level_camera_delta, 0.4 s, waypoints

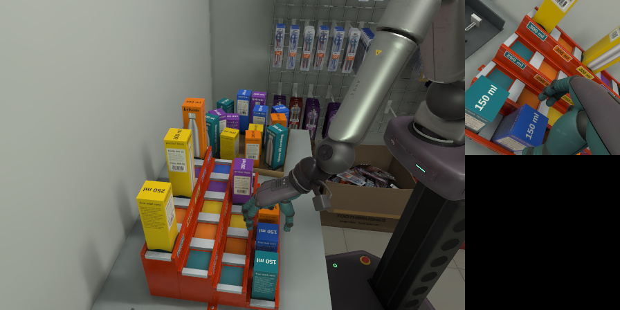R 91 567 503, 0 100 0, -99 0 13, 71, tips 15 4 125, 24 90 126, 6 90 126, -10 40 66, -21 39 59. Base. Camera 721, 1 59 81, 100 -1 0

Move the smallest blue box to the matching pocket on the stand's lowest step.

R500522501500500500493t500504500i500497500m500495500l500500500 B500500500
